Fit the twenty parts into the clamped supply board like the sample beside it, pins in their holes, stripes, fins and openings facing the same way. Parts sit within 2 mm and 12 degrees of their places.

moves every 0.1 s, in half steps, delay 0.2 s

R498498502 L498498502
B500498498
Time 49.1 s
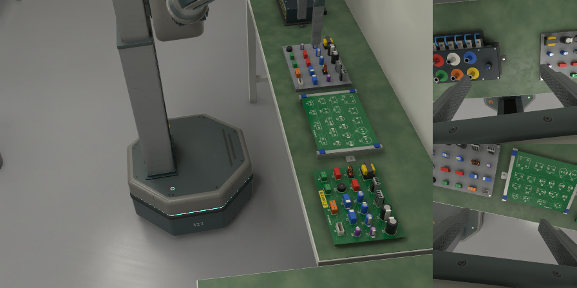C544 R546695566500600500515500401128e473632521 L563700676500600500515500401128e534647754

B499491494
B497482488
B495473481
B493465475
R495500495 L495498495 B492458469
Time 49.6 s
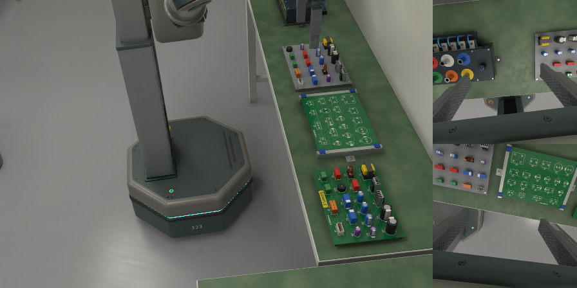C544 R543695559500600500513500401128e470632517 L564700668500600500513500401128e536647749

B491451465
B490446461
B488441458
B487438455
B487436453
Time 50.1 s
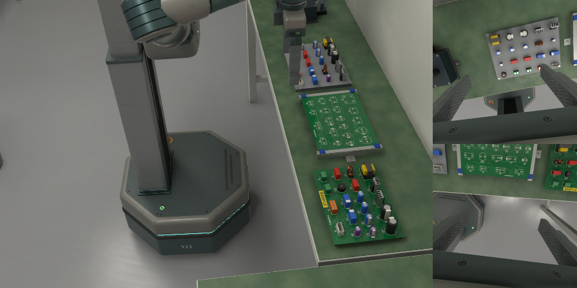C544 R527695518500600500500500400128e451632489 L561700624500600500500500400128e544647711

B487435452
B486435452
B487436454
B488438456
B489442458
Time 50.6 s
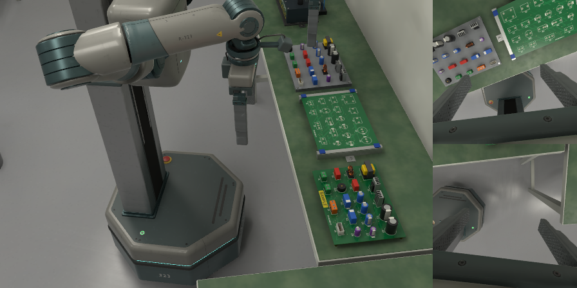C544 R495695468500600500482500402128e416632453 L548700566500600500482500402128e547647656

B489447461
B491453466
B492460471
B494468476
B496476482
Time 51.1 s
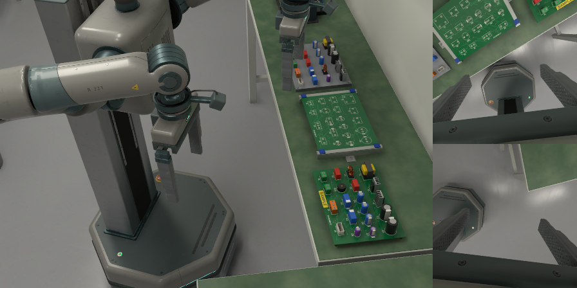C544 R463695431500600501468501405128e381632428 L529700520500600501468501405128e541647608

B497484488
B499492494
hold
hold
hold
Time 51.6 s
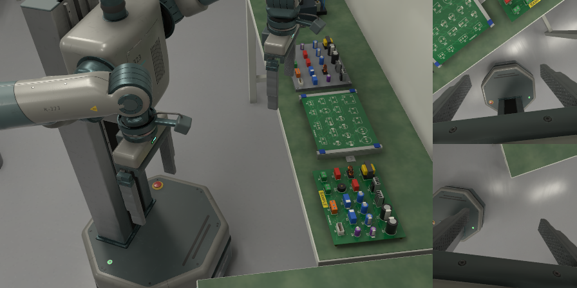C544 R451695420500600501463501407128e366632419 L522700506500600501463501407128e537647589

hold
hold
hold
hold
hold
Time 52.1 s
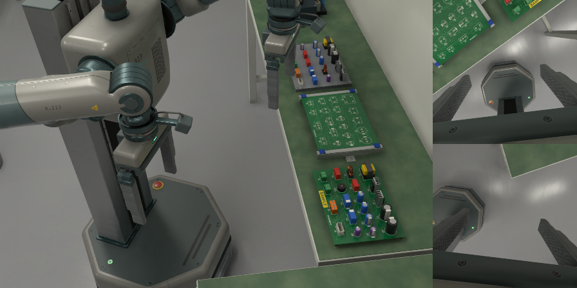C544 R451695420500600500463500407128e366632419 L522700506500600500463500407128e537647589

L500500502500498498500
L504502497499494496500
L513508488499488490500
L522514481500480484500
L529520474499472478500
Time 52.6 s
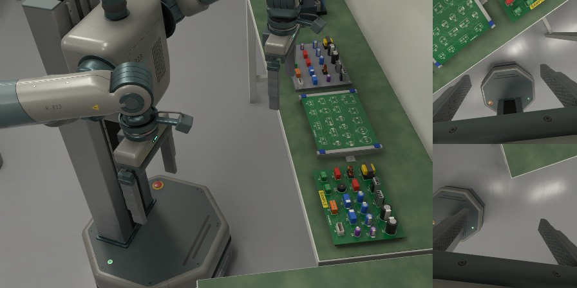C544 R452695420500600500463500407128e366632419 L523701506501600500465501406128e537647589

L534524471499468474500
R498498502 L536526469498466472500
L536526469498466470500
L536524471500466470500
L536522471500466472500
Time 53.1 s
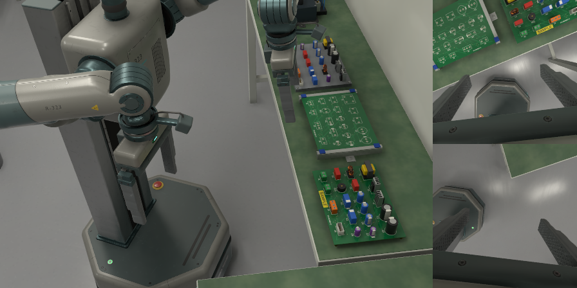C544 R451695420500600500463500407128e366632419 L529706500517598502485505401128e534645583

L536524471498466472500
L536524471498466472500
L536524471498466470500
L534522471498468470500
L532520471498468472500
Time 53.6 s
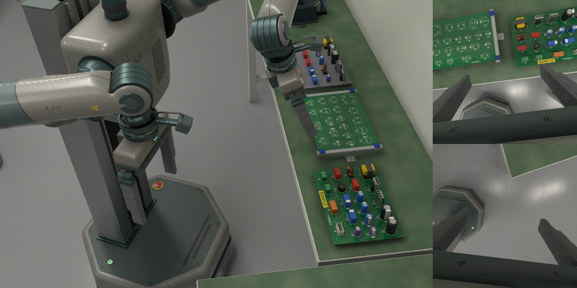C544 R451695420500600500463500407128e366632419 L537711493536593509512505401128e529643572

L529518476499472476500
L522512483500478482500
L513508490498486488500
hold
L502500502
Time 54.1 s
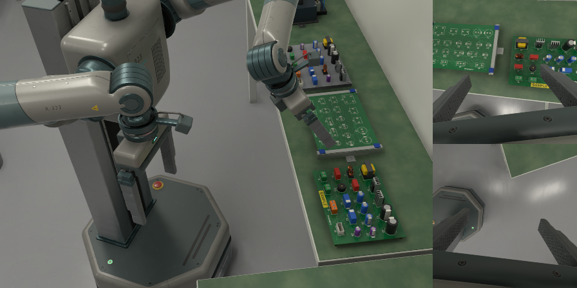C544 R451695420500600500463500407128e366632419 L543715487548586517532501405128e524645560

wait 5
L497496504
hold
hold
hold
L496502503495500511500
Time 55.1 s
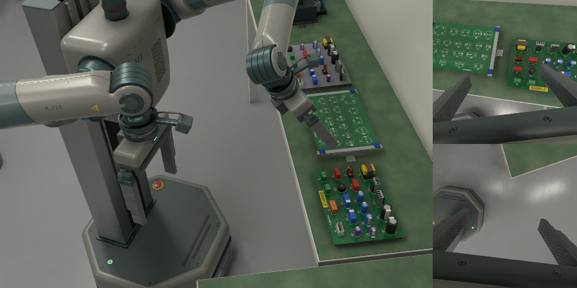C544 R451695420500600500463500407128e366632419 L544716487550585518534500406128e523645559

L495506507493500523460
L497512525488502532460
L503516550487502536460
L509518584487504536460e565520610
L515520611487506536477
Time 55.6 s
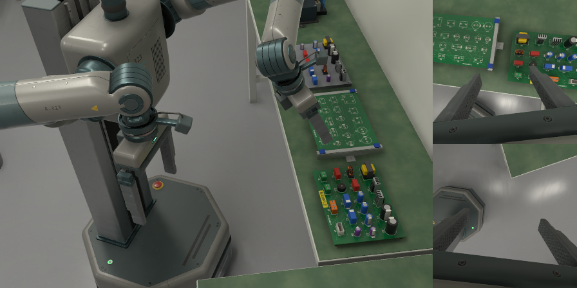C544 R451695420500600500463500407128e366632419 L543717489539591514533500406074e526647562

L517520629489508536500
L518518637489508538500
L519518639489506538500
L521518638491506536500
L525518640493506525500e522542648
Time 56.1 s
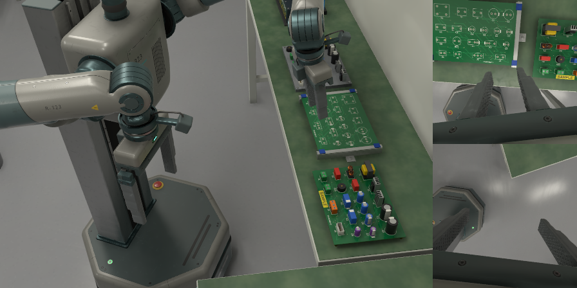C544 R451695420500600500463500407128e366632419 L547721512514599504529500404045e540652591

L527518642498508514500e509532640
L529518641501508506500e500528633
L529518641500508502500e491526630
L531518641500506500500
L531518643500506500500
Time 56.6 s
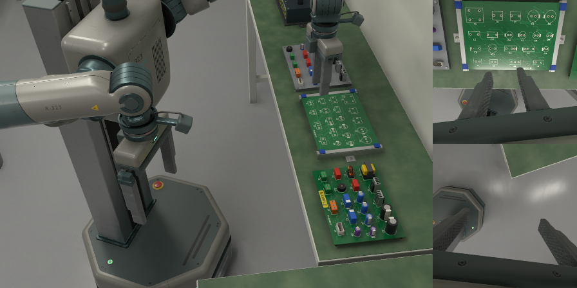C544 R451695420500600500463500407128e366632419 L553725541500600500524500403045e545661623

L531516643502506500500
L531516643502508500500
L531516643502508500500e461530612
L531518641502508500500e456528607
L531518641502506500500e451530603
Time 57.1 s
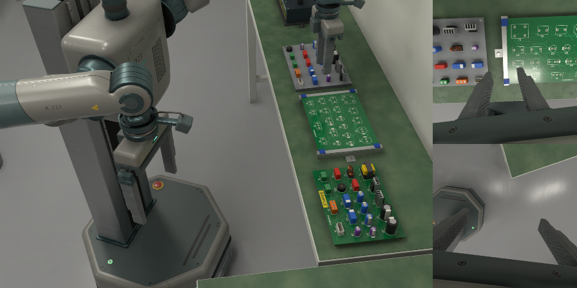C544 R452695420500600500463500407128e366632419 L559729571500600499519499402045e540667651

L531518641502506500500e447530600
L531518641500506500500
L531516641500508500500
L531516641500508500500
L529516641502508500500
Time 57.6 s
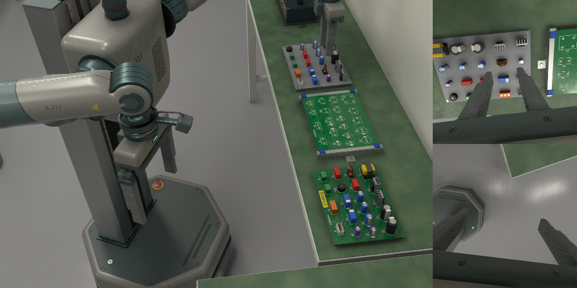C544 R452695421500600500463500407128e366632419 L566733600500600499514499401045e529674674

L531518639502506500500
L528516631502506500500e451520553
L523516608
L517514578502504500500
L508512543
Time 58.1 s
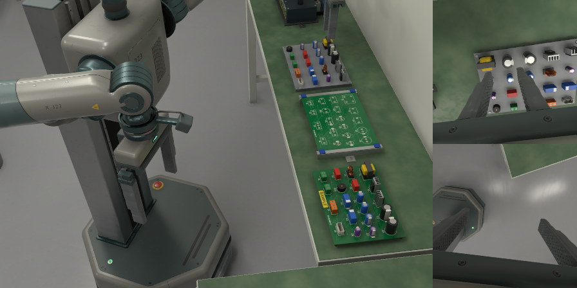C544 R452695421500600500463500407128e366632419 L573737628500600499508499400045e517681690

L503510520
hold
hold
hold
hold
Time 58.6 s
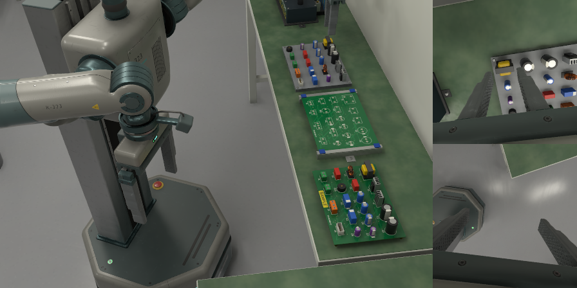C544 R452695421500600500463500407128e366632419 L575740636500600500507500400045e513683693

hold
hold
L498498498
hold
hold
L498498498
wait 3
L498510502
L497522504500498498500
L497532504
L499536504
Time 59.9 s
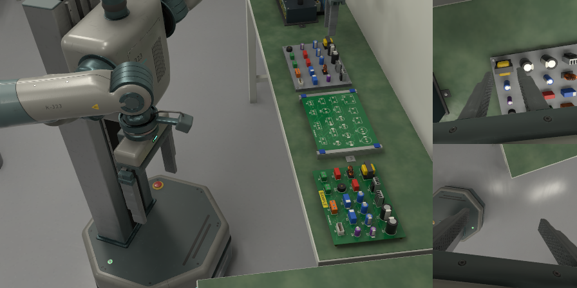C544 R452695421500600500463500407128e366632419 L575740636500600500507500400045e513683693

L498536502
L498536500
L498532500
L498528500
L498520500
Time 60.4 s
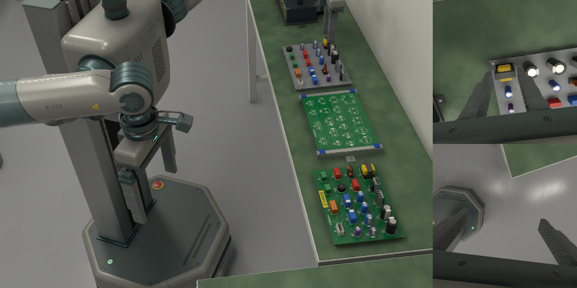C544 R452695421500600500463500407128e366632419 L575748636500600500508500400045e512685694

L498514500
hold
hold
hold
L498498500500500500460
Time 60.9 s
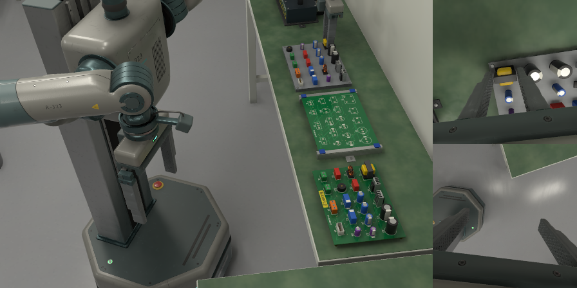C544 R452695421500600500463500407128e366632419 L575752636500600500508500400045e512686695

L498498500500500500460
L498498500500500500460
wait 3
L498490500
L498478500
L498452500
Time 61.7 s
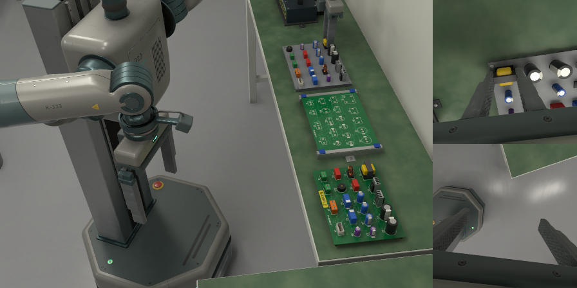C544 R452695421500600500463500407128e366632419 L575752636500600500508500400039e512687695

L499432496
L499430476
L500442452e530472470
L503464419e548470451
L506480392e558468438
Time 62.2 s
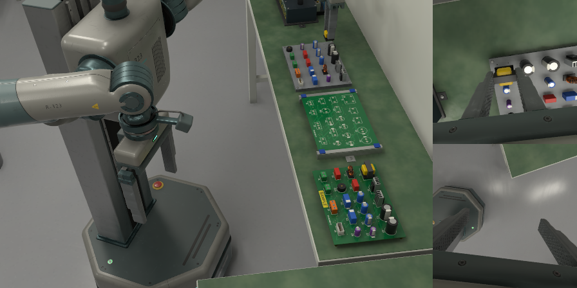C544 R452695421500600500463500407128e366632419 L575742634500600500508500400039e513684694

L506492376
L505496368
L502498367
L504498366
L504498366
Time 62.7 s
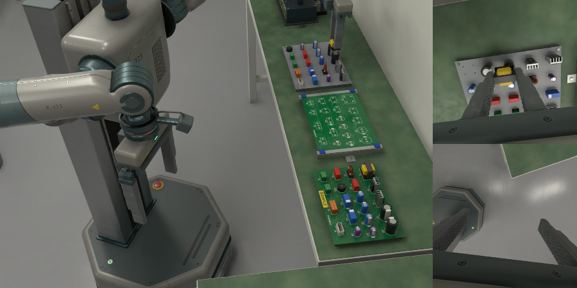C544 R452695421500600500463500407128e367632419 L576739611500600501508501400039e524679681

L504498366e559482397
L504498366e554478392
L504498366
L505498368
L503502374
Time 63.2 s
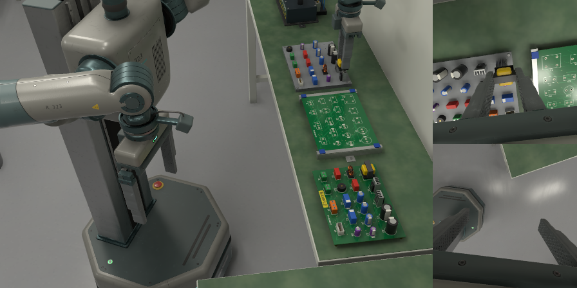C544 R452695421500600500463500407128e366632419 L577739583500600500508500400039e537675661

L503512399
L502524427
L501524462
L500520484
hold
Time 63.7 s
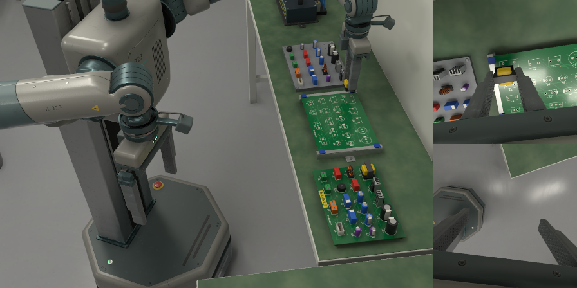C544 R452695420500600500463500407128e366632419 L579742561500600501508501400039e545674640

hold
L498500502
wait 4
L499498504
hold
hold
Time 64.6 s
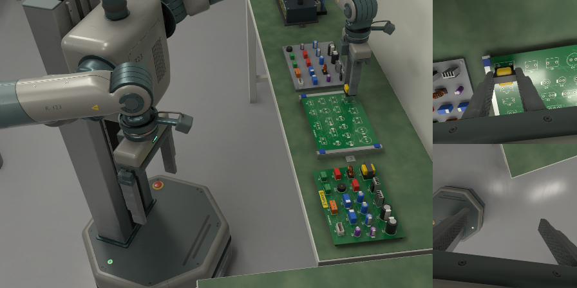C544 R452695420500600500463500407128e366632419 L579744560500600500508500400039e546675638

hold
L500504502
L500510500
L498516500
L498518500
L498514500
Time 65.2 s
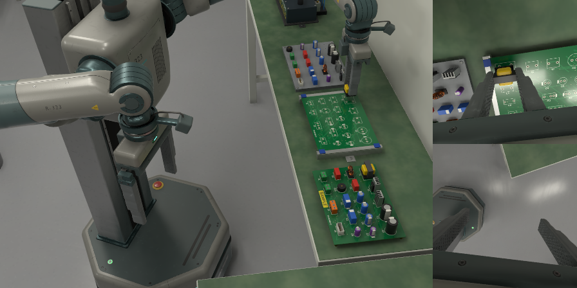C544 R451695420500600500463500407128e366632419 L579745560500600500508500400039e546676639

L498510502
L498506502
L498504502
hold
L498502502
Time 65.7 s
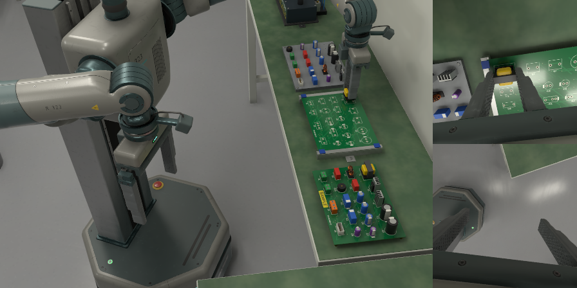C544 R452695420500600500463500407128e366632419 L579748560500600500508500400039e546677638

L498504502
L498506502
L498506502
L500506502
hold
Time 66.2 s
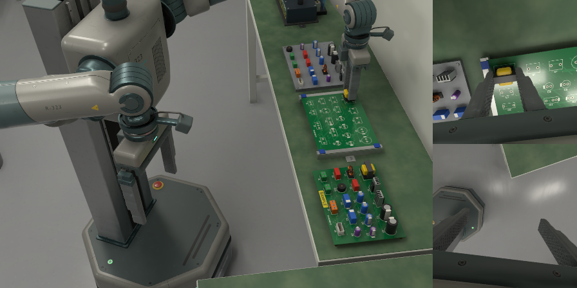C544 R451695420500600500463500407128e366632419 L579749559500600500508500400039e546678639

hold
L498500502
hold
hold
L498500502500500500510
L498500502500500500505
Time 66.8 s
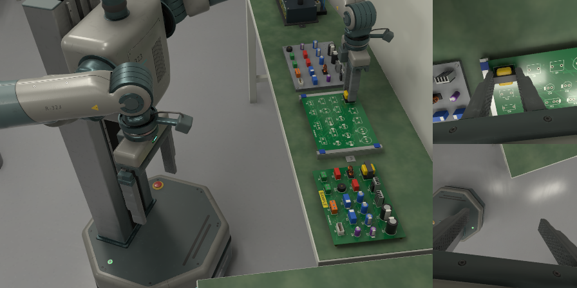C544 R451695420500600500463500407128e366632419 L579750559500600500508500400039e546679638

hold
hold
L498494502
L498486502
L498472502
L499458504
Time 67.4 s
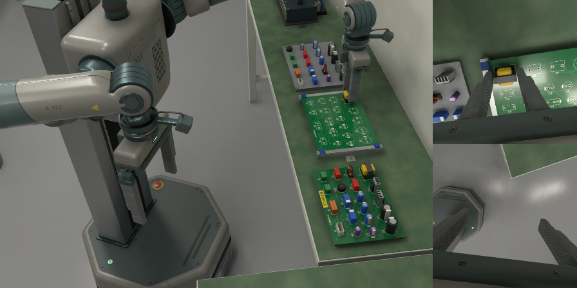C544 R452695420500600500463500407128e366632419 L579750560500600500508500400044e546679638

L498456518
L499466540e488482532
L499482567500500500490e483490553
L500492589
L500498603
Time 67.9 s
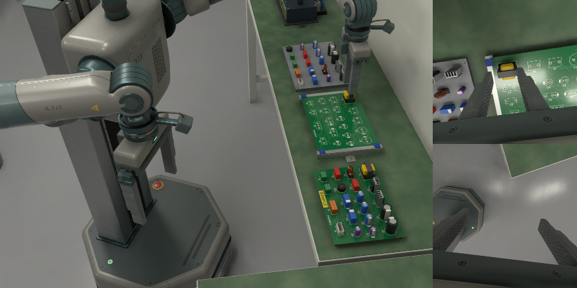C544 R451695420500600500463500407128e366632419 L579743562500600500508500400044e545676641

L499498609
L499500597
L498506575
L498510549
L499510524
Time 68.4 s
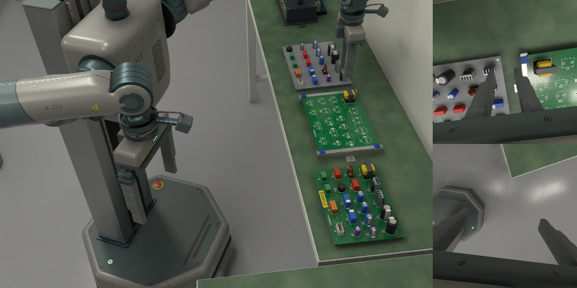C544 R452695421500600500463500407128e366632419 L579742582500600500508500400034e539676657

L499508510
hold
hold
hold
L498506502
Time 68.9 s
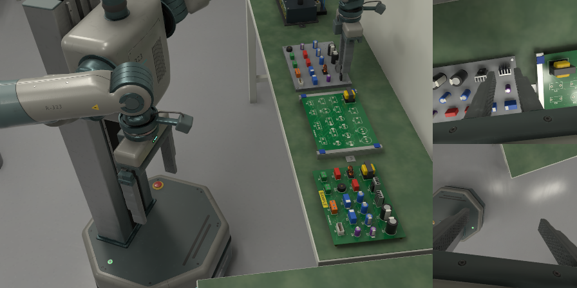C544 R452695420500600500463500407128e366632419 L579744588500600500508500400034e537678662

L498516502
L496524503
L496526503
L498524500
L498522500
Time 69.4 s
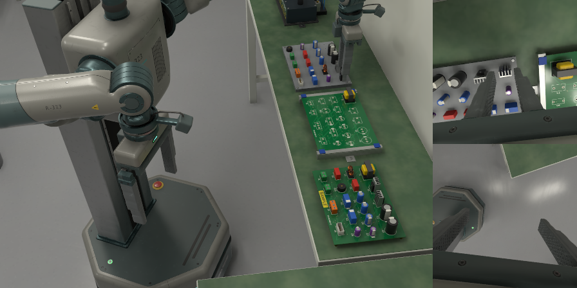C544 R452695420500600500463500407128e366632419 L579747588500600500508500400034e537679662

L498518500
L498512500e500500500
L498506502
hold
hold
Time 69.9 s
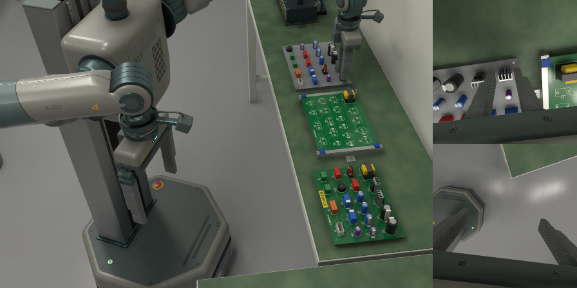C544 R452695420500600500463500407128e366632419 L579752588500600500508500400034e538681662

L498498500498500500466
hold
hold
hold
hold
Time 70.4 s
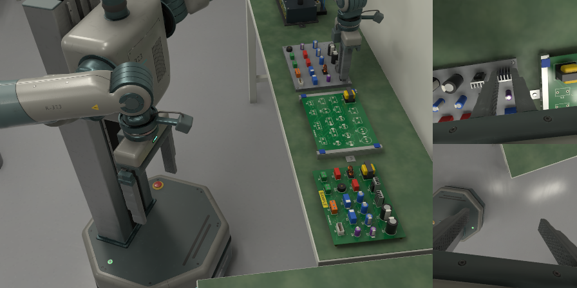C544 R452695420500600500463500407128e366632419 L579752588500600500508500400023e537681663

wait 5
L500490500
L499478496
L499452480
L499432460
L499426432
L500434409
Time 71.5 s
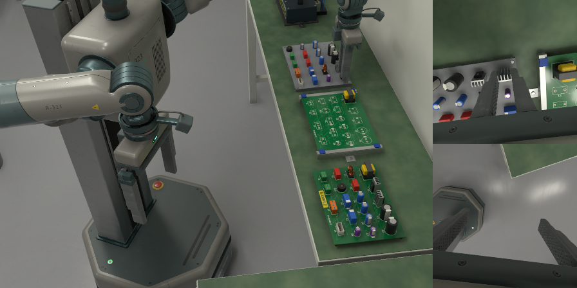C544 R452695421500600500463500407128e366632419 L579749587500600499508499400023e538679662

L500456395502500500500e533466401
L501476389
L501490387
L501498389
L500504395
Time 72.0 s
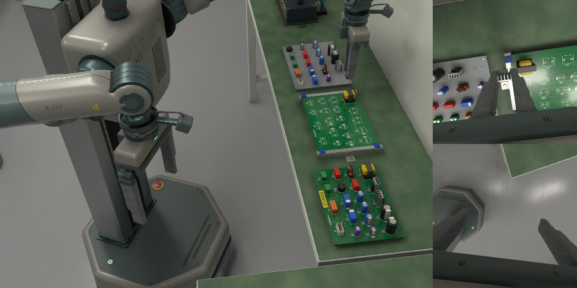C544 R452695420500600500463500407128e366632419 L579737569500600500508500400023e543672646

L500514407
L499530434
L499542462
L500542486
L499530496
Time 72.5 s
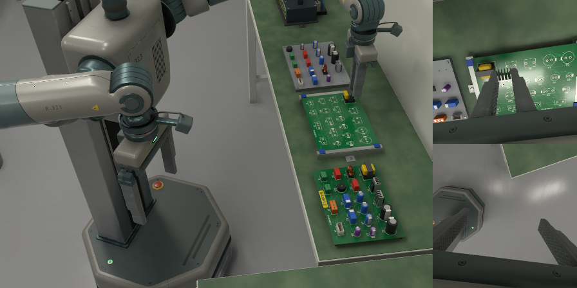C544 R452695420500600500463500407128e366632419 L579739547500600501508501400023e548673626

L500516500
hold
hold
hold
hold
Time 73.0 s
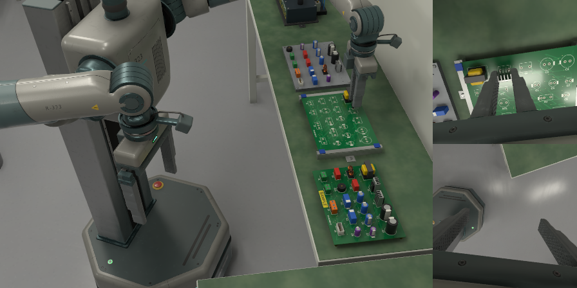C544 R451695420500600500463500407128e366632419 L580746545500600500508500400023e548676625

hold
hold
L499498504
hold
L499498504
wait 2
L498502502
L498506502
L498508502
L501506504
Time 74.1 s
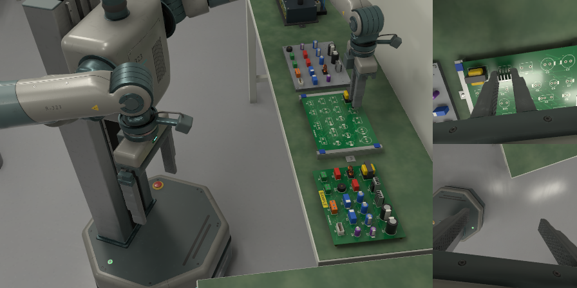C544 R451695420500600500463500407128e366632419 L580746545500600500508500400023e548676625

L500504502
L498504502
L498502502
L498502502
L500504502
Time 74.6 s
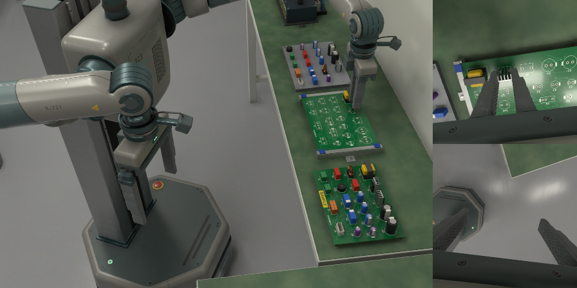C544 R452695420500600500463500407128e366632419 L580747546500600500508500400023e549677625

L498506502
L498506502
L498506502
hold
L498502502
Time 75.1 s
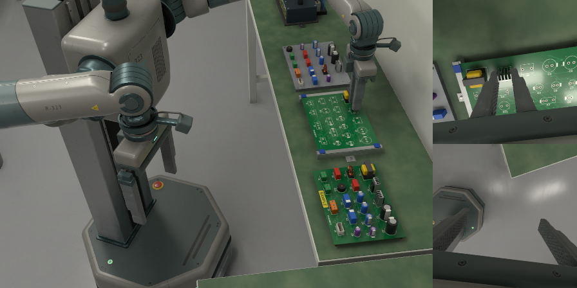C544 R451695420500600500463500407128e366632419 L580748546500600500508500400023e549678625

hold
hold
hold
L500498502500500500510
L500498502500500500506
hold
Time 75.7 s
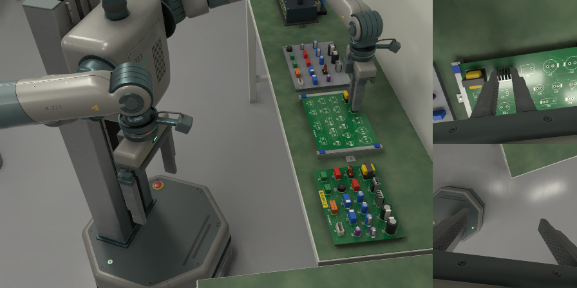C544 R451695420500600500463500407128e366632419 L580749546500600500508500400023e549678625

hold
L498494502
L498486502
L499474504
L499460506e496476501
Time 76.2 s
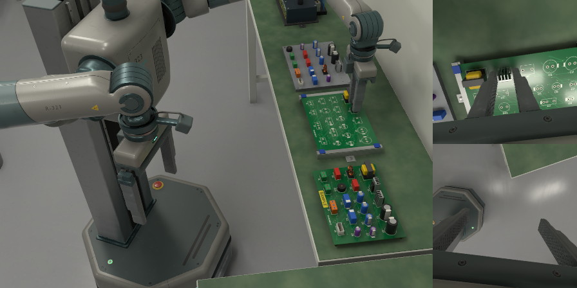C544 R451695420500600500463500407128e366632419 L580749546500600500508500400029e549678625

L499458522498500500505
L496466547
L494482577
L496492603
L494496622
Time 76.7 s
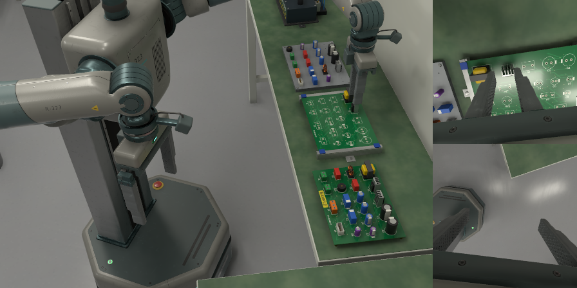C544 R451695420500600500463500407128e366632419 L580743548500600500508500400034e548674628

L493498630
L493498630e464506608
L493500630e460504604
L493500630
L493500628
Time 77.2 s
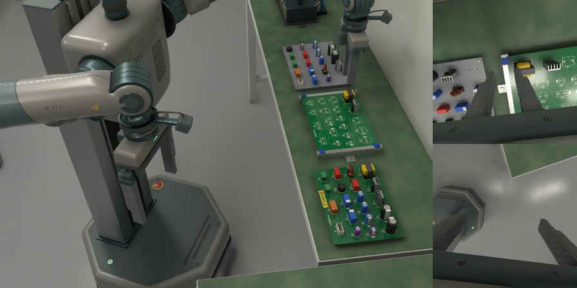C544 R452695420500600500463500407128e366632419 L579742572500600499508499400034e542675650

L493502612
L496506587
L495510555
L498512529
hold
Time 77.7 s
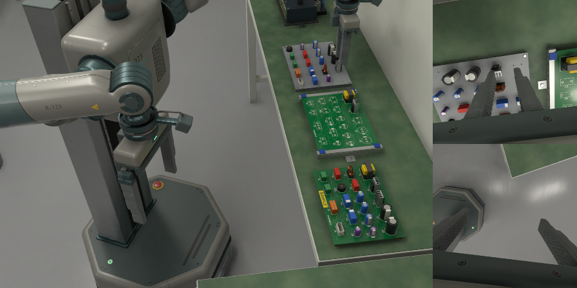C544 R451695421500600500463500407128e366632419 L578742596500600499508499400034e533678669

L499504504
hold
hold
hold
hold
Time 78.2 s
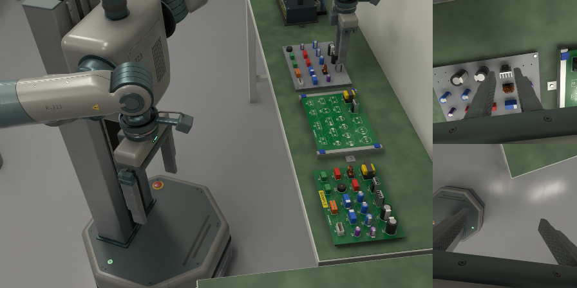C544 R452695421500600500463500407128e366632419 L578744600500600499508499400034e532679672

hold
L498498498
hold
L498498498
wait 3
L498508500
L498516500
L498524500
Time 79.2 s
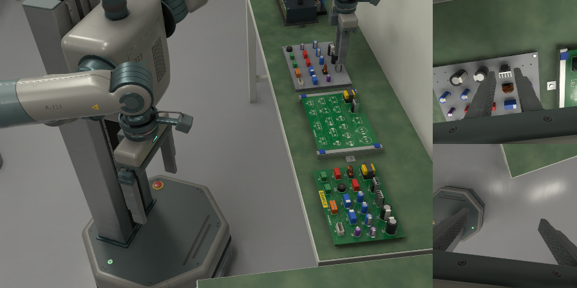C544 R452695421500600500463500407128e366632419 L578744600500600500508500400034e532679672

L498526500
L498526500
L498524500
L498518502
L498512502
